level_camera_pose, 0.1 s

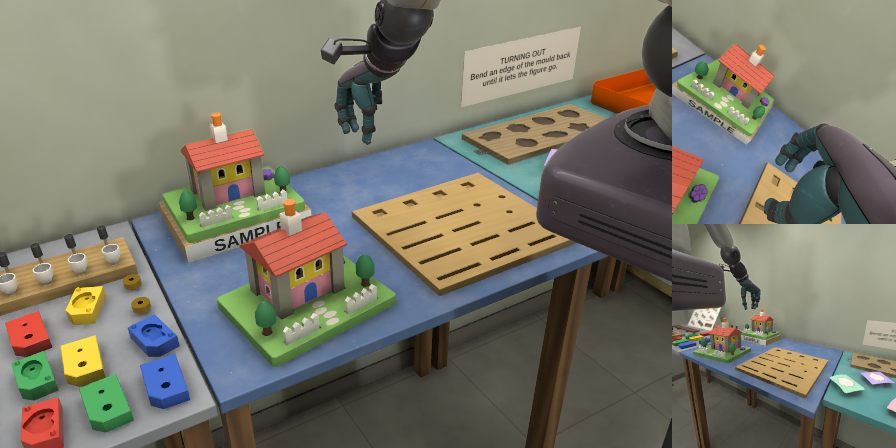R 19 419 981, 0 100 0, -47 0 89, 39, tips 15 20 125, 23 74 126, 6 74 126, -10 40 66, -21 39 59. Base. Camera 671, -2 52 85, 100 4 0
R505605495500600500453500589039t500500500i500500500m500500500r500500500l500500500 B500500500

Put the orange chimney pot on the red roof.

R510604500500600500453500589039
